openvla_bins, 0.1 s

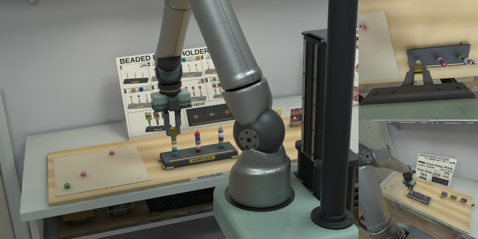R -19 33 1500, 6 93 35, 97 -14 21, 20. Base. Camera 682, -6 -93 -36

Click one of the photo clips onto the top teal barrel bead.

128 128 128 128 128 128 75 128 128 128
